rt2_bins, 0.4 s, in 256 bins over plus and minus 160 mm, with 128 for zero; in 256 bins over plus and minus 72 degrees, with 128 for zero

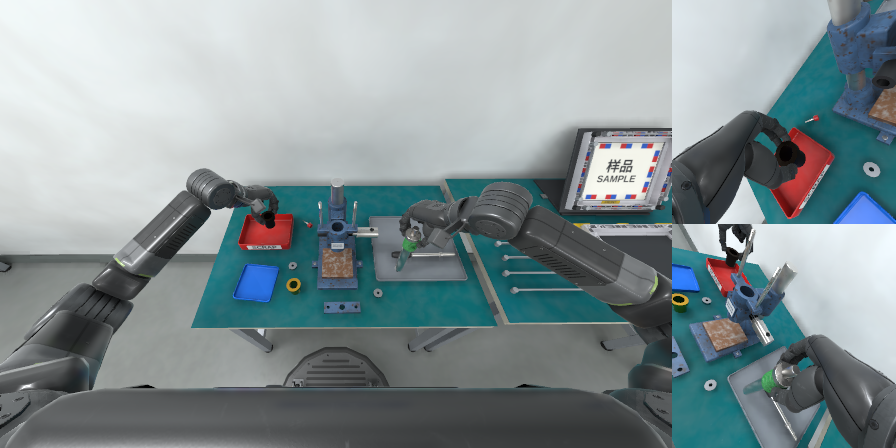R 386 -195 977, 0 0 -100, 86 51 0, 29, tips 15 25 124, 23 69 126, 6 68 126, -10 43 56, -22 42 50. L 511 211 911, -1 0 -100, -91 42 1, 33, tips 15 -23 124, 23 -71 125, 6 -72 125, -10 -43 56, -22 -42 51. Base. Head 0 52. Camera 70 -1 1444, 61 0 -79, 0 -100 0

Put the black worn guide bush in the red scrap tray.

0 128 128 128 128 128 128 218 128 128 128 128 128 128 128 127 128 128 128 128 128 128 128 159 159 91 128 128 135 206 128 128 128 128 128 128 128 128 128 128 128 128 128 128 128 128 128 128 128 128
